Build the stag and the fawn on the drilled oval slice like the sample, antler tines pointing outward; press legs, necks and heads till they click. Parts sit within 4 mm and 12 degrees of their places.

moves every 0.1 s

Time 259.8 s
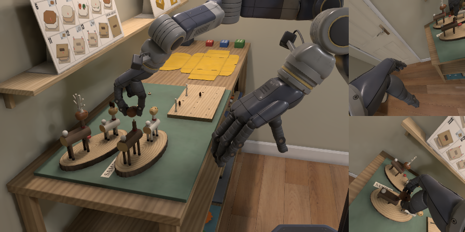C527 R468599454503600500409503541020t515527624i523563625m506562625r490542556l478541551e536542509 L531583377500600500599500513096t515512623i521394624m504394625r487393622l472396602e602589355

hold
R503501500499500500500
R504504500
R503505501
R501504503
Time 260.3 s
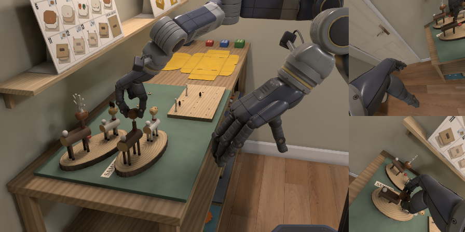C527 R469601454503600499409503541020t515527624i523563625m506562625r490542556l478541551e536543509 L531583377500600500599500513096t515512623i521394624m504394625r487393622l472396602e602589355

R500503503
R501502503
R501501502
R501500501
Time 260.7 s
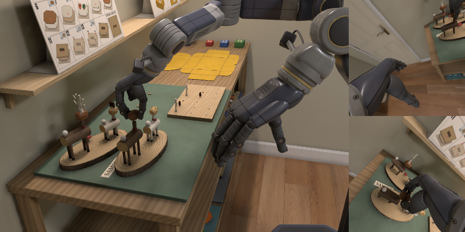C527 R469602455503600499409503541020t515527624i523563625m506562625r490542556l478541551e536544510 L531583377500600500599500513096t515512623i521394624m504394625r487393622l472396602e602589355

hold
hold
hold
R502501501
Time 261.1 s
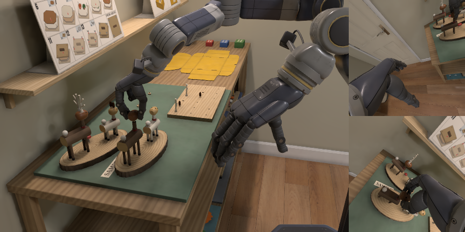C527 R469602454503600499409503541020t515527624i523563625m506562625r490542556l478541551e536544510 L531583377500600500599500513096t515512623i521394624m504394625r487393622l472396602e602589355

R502502501
R501502501
hold
hold
